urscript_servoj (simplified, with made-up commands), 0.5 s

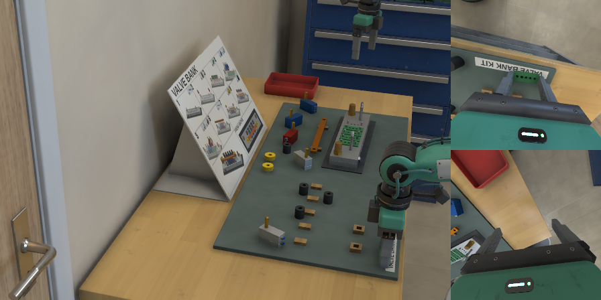R joints 91 15 -84 67 -91 96 -127, 704 -51 151, 0 0 -100, 0 -100 0, 110. L joints 84 113 -98 97 91 -75 5, 276 748 22, 1 0 -100, -37 93 0, 53. Torso joints 570. Base. Camera -93 1880 837, 50 -74 -46, -82 -57 2
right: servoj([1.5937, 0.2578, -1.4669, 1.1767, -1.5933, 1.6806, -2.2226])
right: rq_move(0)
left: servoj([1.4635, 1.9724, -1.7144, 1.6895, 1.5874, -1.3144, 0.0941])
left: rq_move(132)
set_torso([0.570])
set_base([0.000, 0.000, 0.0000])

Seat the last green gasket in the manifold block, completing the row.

right: servoj([1.5946, 0.2581, -1.4664, 1.1769, -1.5927, 1.6814, -2.2227])
left: servoj([1.4824, 1.9902, -1.6517, 1.7025, 1.5886, -1.3954, 0.0918])
left: rq_move(156)
set_base([0.000, 0.000, 0.0006])
